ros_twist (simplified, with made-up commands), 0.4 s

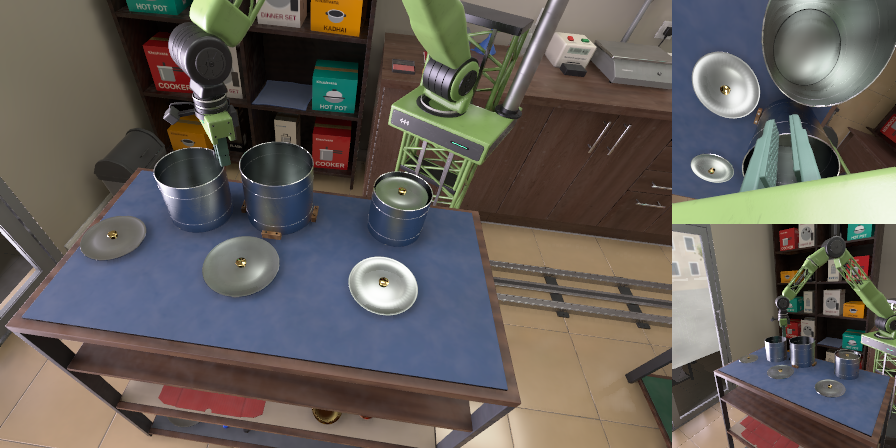R 826 -197 1101, -1 0 -100, -39 -92 0, 16. Base. Camera 1205 392 1610, -57 -39 -72, -62 78 6

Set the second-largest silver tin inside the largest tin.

twist: {linear: {x: 0.061, y: -0.076, z: -0.016}, angular: {x: 0.00, y: -0.02, z: -0.01}}
gripper: {position: 0.016}
cmd_vel: {linear: {x: 0.000, y: 0.000}, angular: {z: 0.000}}
